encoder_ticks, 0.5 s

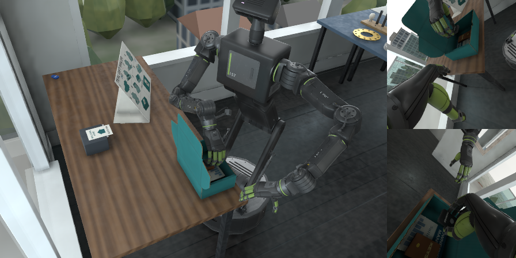R joints 47 3 -55 99 38 -78 0, 443 129 134, 13 2 -99, 40 91 7, 35, tips 14 19 124, 21 69 125, 4 69 125, -13 65 122, -27 64 109. L joints 94 67 -115 76 -39 55 85, 499 382 115, 17 -3 -99, -21 98 -6, 96, tips 15 17 120, 21 -110 121, 4 -111 123, -12 -111 119, -28 -108 100. Torso joints 443. Base. Camera 1240 632 1134, -59 -46 -66, -64 77 3
2579,2082,1423,3170,2476,1162,2045,35,14,19,124,21,69,125,4,69,125,-13,65,122,-27,64,109,3119,2812,741,2908,1606,2677,3013,96,15,17,120,21,-110,121,4,-111,123,-12,-111,119,-28,-108,100,443,0,0,2048

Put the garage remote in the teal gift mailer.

2512,2103,1391,3113,2440,1270,2005,20,14,35,121,20,59,123,4,64,124,-12,63,122,-27,64,109,3118,2812,742,2908,1607,2678,3012,96,15,16,120,21,-110,121,4,-111,123,-12,-111,119,-27,-109,99,443,0,0,2048
